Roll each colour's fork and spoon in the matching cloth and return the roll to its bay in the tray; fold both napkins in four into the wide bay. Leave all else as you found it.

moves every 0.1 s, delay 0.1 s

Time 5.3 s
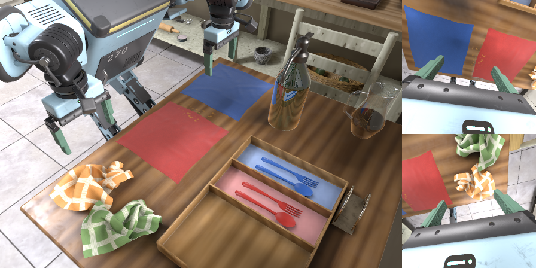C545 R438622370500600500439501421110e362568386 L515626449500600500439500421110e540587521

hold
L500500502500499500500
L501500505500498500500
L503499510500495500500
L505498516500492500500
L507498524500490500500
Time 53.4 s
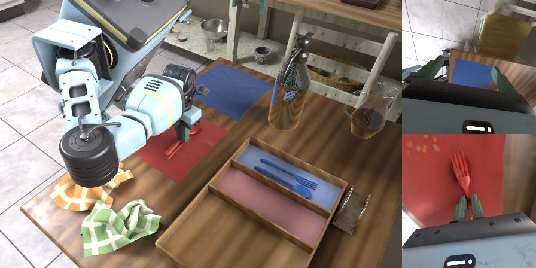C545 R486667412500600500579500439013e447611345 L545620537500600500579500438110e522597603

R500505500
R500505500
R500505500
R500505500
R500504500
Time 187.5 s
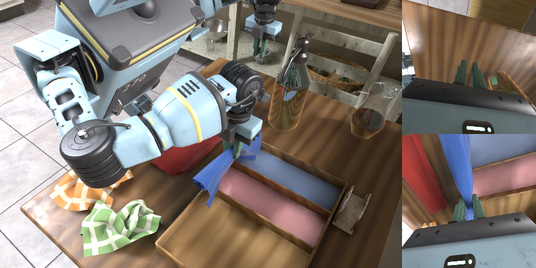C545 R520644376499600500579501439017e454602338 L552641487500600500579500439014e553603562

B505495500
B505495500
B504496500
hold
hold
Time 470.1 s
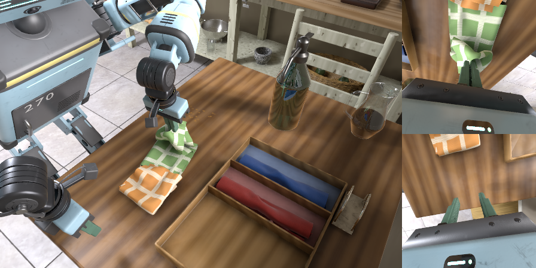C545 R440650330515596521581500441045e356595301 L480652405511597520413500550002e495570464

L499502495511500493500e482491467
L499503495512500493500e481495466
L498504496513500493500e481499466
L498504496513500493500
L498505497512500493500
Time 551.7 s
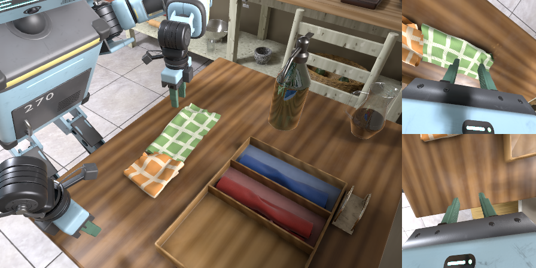C545 R440650330516596521581500441045e356595301 L483648432499600499538501593043e501588508

L500498497500505499503
L500499499
hold
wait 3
R500500501500499500500 L500501500
R501500503499497500500 L500502499
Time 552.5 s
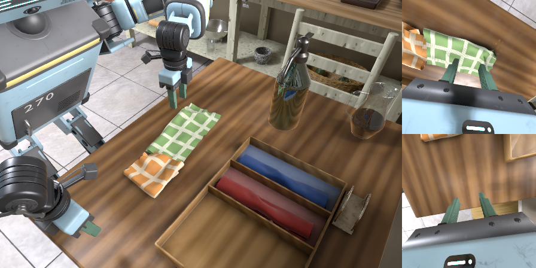C545 R440650330516596521581500441045e356595301 L483647431500600500545500589046e501587505

R501500506497494501500 L500503498500501500500
R502499509496491501500 L501505498
R503499512496488502500 L501507498500501500500
R503499514495486502500 L501508497500502500500
R504499516494485502500e518492505 L502509496e501499495
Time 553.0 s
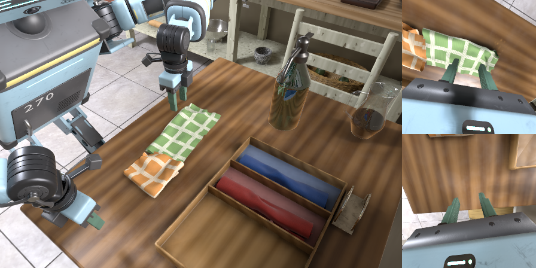C545 R440650334511598518588499453045e360594302 L483649430500600500546500589046e502588504

R504499516494484502500e520491506 L502509496500501500500
R504499516494484502500e519493506 L502509496500502500500
R503499516494484502500e518494506 L502510496500502500500
R503499516494484502500e519494507 L501509496500502500500
R504499516494485502500e518494507 L501508496
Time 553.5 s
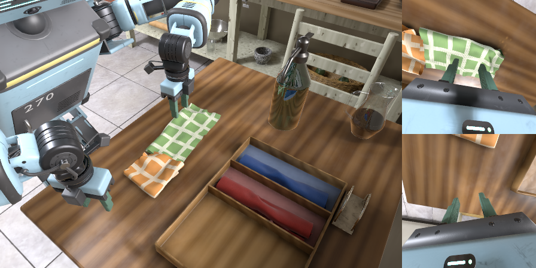C545 R442649343503600509598498482045e371590305 L484654427500600500549500587046e503589502

R505500515494484502500e519495508 L502509496500501500500
R506499514496484501500e517495508 L501508497500501500500
R506499514498484501500 L500506498500501500500
R506500513499483500500 L501505499
R507501512500482500500 L501505499
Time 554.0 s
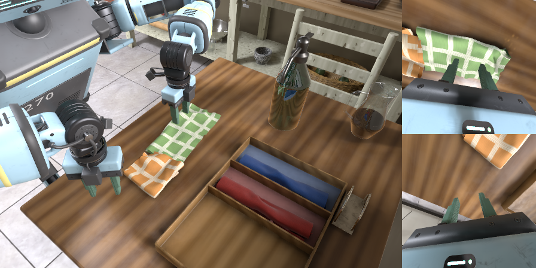C545 R445649351500600500599500513045e381587309 L484659426500600501551500586046e503590499

R507500512500483500500 L500505499
R507500512500483500500 L500505499
R507500512500483500500 L500505499
R507500512500483500500e510498506 L500504500
R507500512500483500500 L500504500
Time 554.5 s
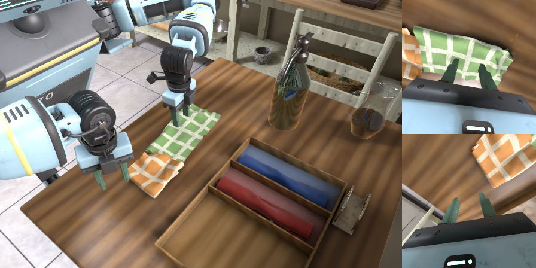C545 R449649358500600500589500545045e387589312 L485661425500600501551500586046e504592498

R507500512500483500500 L500504499
R508500512500483500500 L501504499
R507500512500483500500 L501504499
R506500511500484500500 L500505499
R505500509501487500500 L500504499
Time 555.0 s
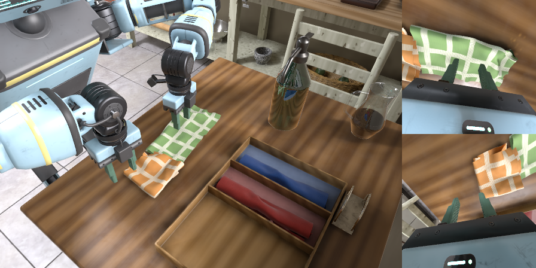C545 R453649365500600499570501572045e393589316 L485664425500600500551500586046e504593498

R505500507501490500500 L500503500
R503500505500493500500
R501500503500496500500 L500501500
hold
hold
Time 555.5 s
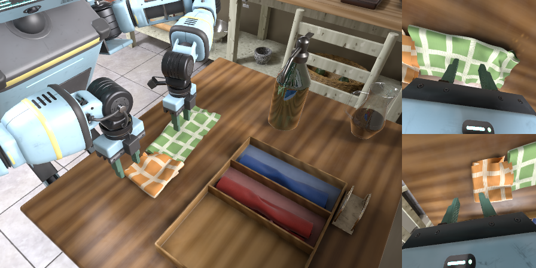C545 R455649368500600500556500583045e396590318 L485665425500600500551500586046e504593497

R500500500
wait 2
L500501500
L500502500
L500504500
L500506500
L500509500
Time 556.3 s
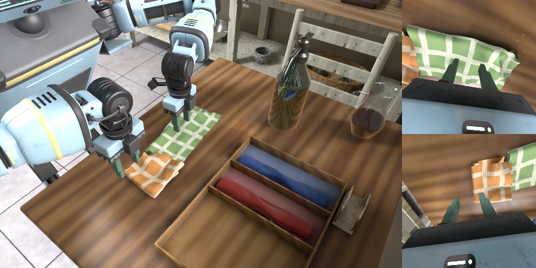C545 R455649368500600500556500583045e396590318 L485666425500600500551500586046e504594497

L500510500
L500509500
L500507500
L500505500
L500503500
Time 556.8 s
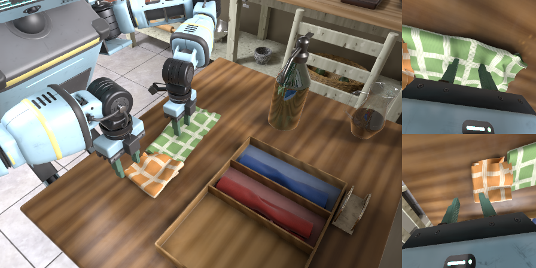C545 R455649368500600500556500583045e396590318 L485671425500600500551500586046e505596496

L500501500500500500497
L500500500500500500496
L500500500500500500509
hold
hold
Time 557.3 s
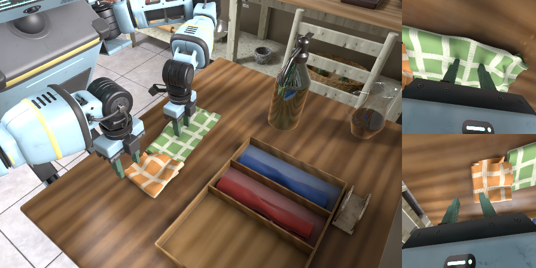C545 R455649368500600500556500583045e396590318 L485672425500600500551500586045e505597496

hold
L500501500
L500502500
L500503500
L500504500
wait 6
L500504500500500500493
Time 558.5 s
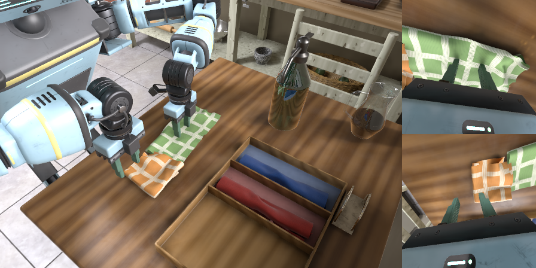C545 R455649368500600500556500583045e396590318 L485672424500600500551500586045e505597496

hold
L500503501
L500503501501500500500
L500504501501500500495
hold
hold
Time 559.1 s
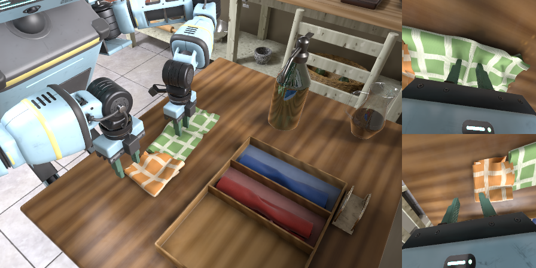C545 R455649368500600500556500583045e396590318 L485672424500600500551500586034e505597496

hold
L500504501501500500493
hold
hold
hold
L501503501500500500494
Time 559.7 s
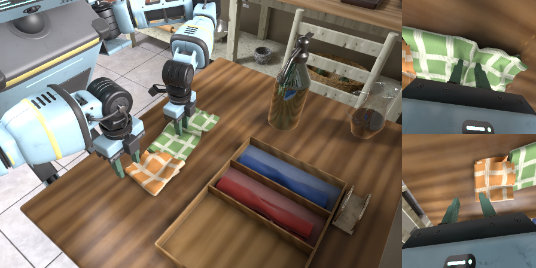C545 R455649368500600500556500583045e396590318 L485672424500600500551500586027e505597496

L501504501
hold
hold
L500504501501500500494
hold
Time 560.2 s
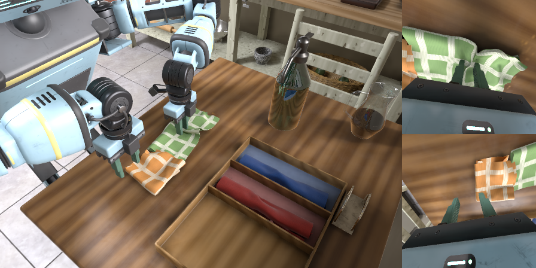C545 R455649368500600500556500583045e396590318 L485672424500600500551500586016e505597496

hold
hold
L500503501500500500494
hold
L500504501
hold
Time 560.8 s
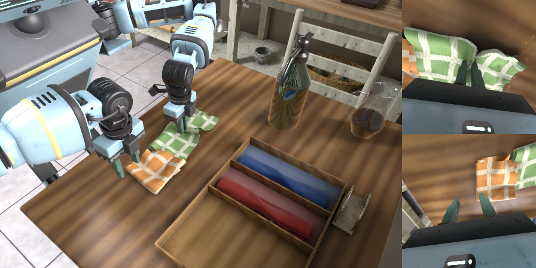C545 R455649368500600500556500583045e396590318 L485672424500600500551500586011e505597496

L500504501501500500496
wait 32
L500503501
hold
L500504501
hold
hold
hold
hold
hold
hold
hold
hold
hold
hold
hold
hold
hold
hold
hold
hold
hold
hold
hold
hold
hold
hold
hold
hold
hold
hold
hold
L500503501
L500502501
L500500501
hold
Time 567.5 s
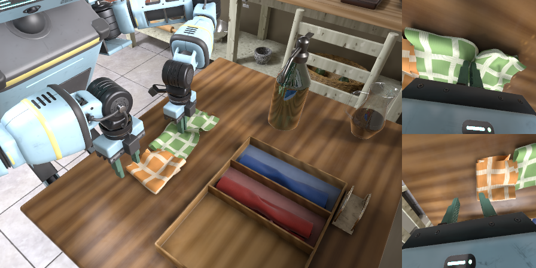C545 R455649368500600500556500583045e396590318 L485672424500600500551500586005e505597496

L500500500500499500495
hold
hold
hold
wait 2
L500498500
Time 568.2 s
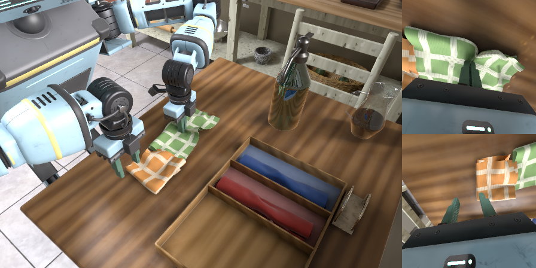C545 R455649368500600500556500583045e396590318 L485672424500600500551500586002e505597496

L500497499
L499495498
L498492498
L498489497
L497487496
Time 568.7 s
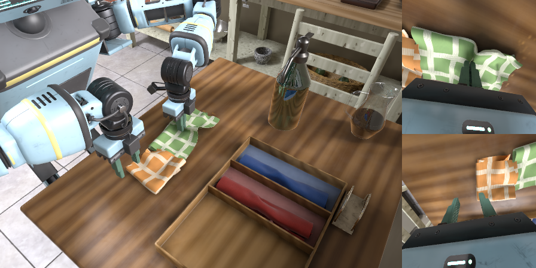C545 R455649368500600500556500583045e396590318 L484669424500600500551499586002e505596496

L497486494
L496486494
L496487493
L495488492
L495489492
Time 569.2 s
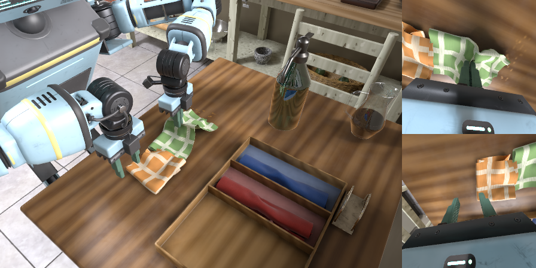C545 R455649368500600500556500583045e396590318 L482661420500600500551500586002e505593493

L494490491
L495491492
L496493494
L498495496
L499497498
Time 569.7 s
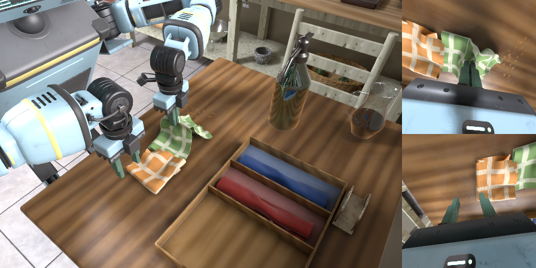C545 R455649368500600500556500583045e396590318 L480656416500600501551499586002e505590489

hold
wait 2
L500501500
L500502500e500498501
L501505501e500498502
Re500496501 L501507501
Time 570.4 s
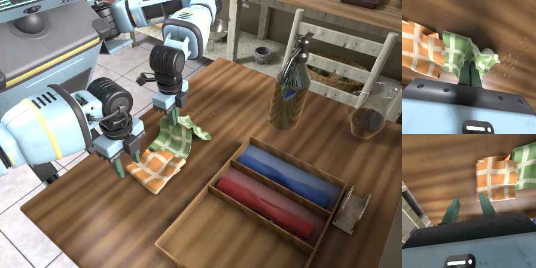C545 R455649368500600500556500583045e396590318 L479656416500600500551500586002e505589488

L502509502
L502510503
L502512503
L502512502
L502509502
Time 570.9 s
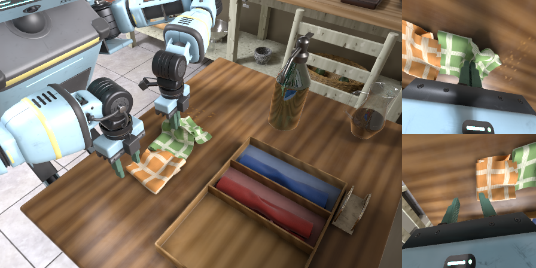C545 R455649368500600500556500583045e396589318 L480661417500600501551499586002e505591489

L502507502
L501505501
L501503501
hold
hold
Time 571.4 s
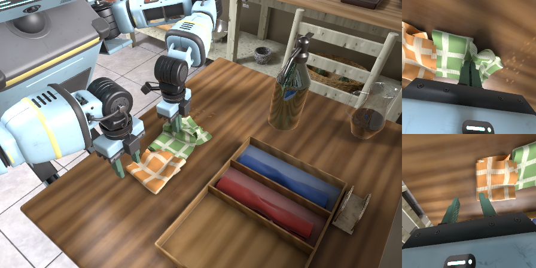C545 R455649368500600500556500583045e396589318 L481665418500600500551500586002e505593489

hold
L500500500500500500532
hold
hold
hold
hold
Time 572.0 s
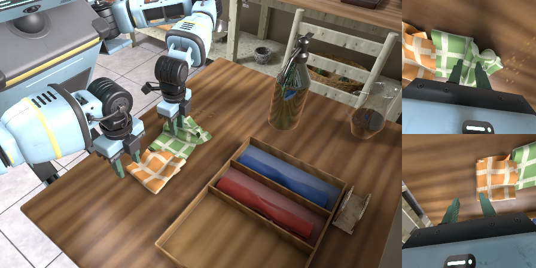C545 R455649368500600500556500583045e396589318 L481665418500600500551500586034e505593489

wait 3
L500503500
L500507500
L500510500
L500511500
L500509501
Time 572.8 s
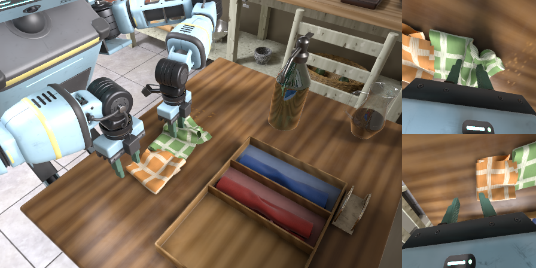C545 R455649368500600500556500583045e396589318 L481668418500600500551499586034e505595489

hold
L500501500
L500500500500500500490
hold
hold
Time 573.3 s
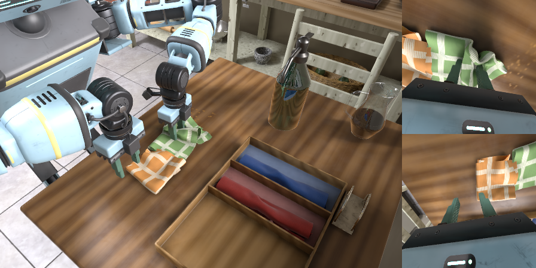C545 R455649368500600500556500583045e396589318 L481670418500600501551499586027e506596489

hold
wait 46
L500500500500500500490
hold
hold
hold
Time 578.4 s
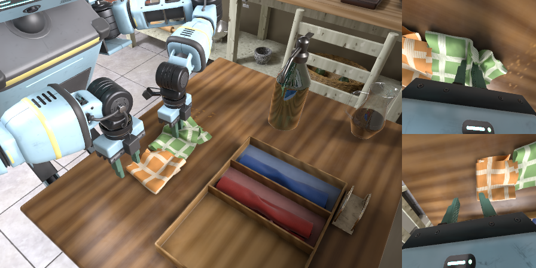C545 R455649368500600500556500583045e396589318 L481670418500600501551500586014e506596489

hold
hold
hold
hold
hold
hold
hold
hold
hold
hold
hold
hold
hold
hold
hold
hold
hold
hold
hold
hold
hold
hold
hold
hold
hold
hold
hold
hold
hold
hold
hold
hold
hold
hold
hold
hold
hold
hold
hold
hold
hold
hold
hold
hold
hold
hold
L500500500500500500493
L500500500500500500493
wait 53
L500499500
hold
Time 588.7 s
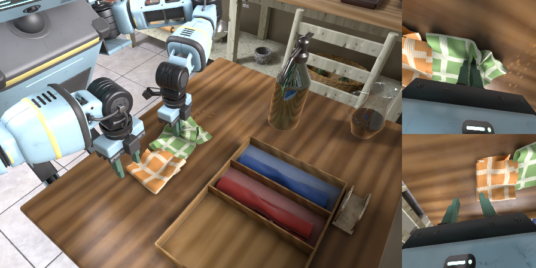C545 R455649368500600500556500583045e396589318 L481670418500600501551499586005e506596489

L500498499500500500495
hold
hold
hold
hold
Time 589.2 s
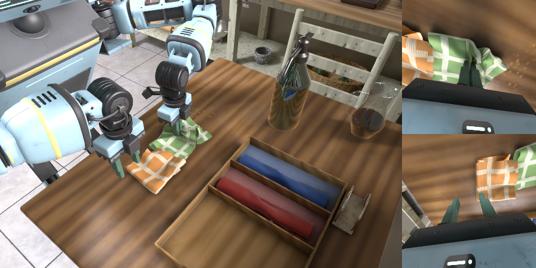C545 R455649368500600500556500583045e396589318 L481669418500600501551499586003e506595489

hold
hold
L500499500
L500498500
L500496499
L499494498
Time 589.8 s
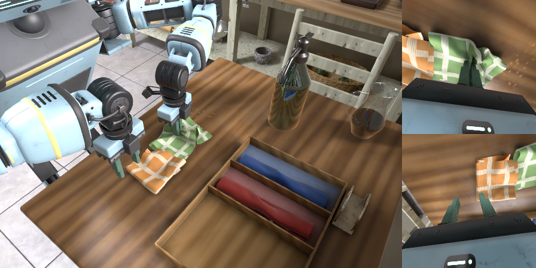C545 R455649368500600500556500583045e396589318 L481668418500600501551499586003e506595489

L498491497
L497490496
L497489495
L497488495
L497488495
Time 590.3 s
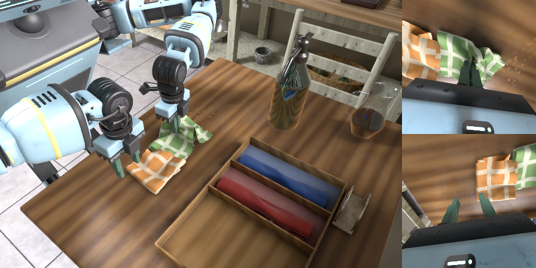C545 R455649368500600500556500583045e396589318 L480663416500600501551499586003e505593487

L497489495
L497492496
L498494497
L499495498
L499497498e499495498
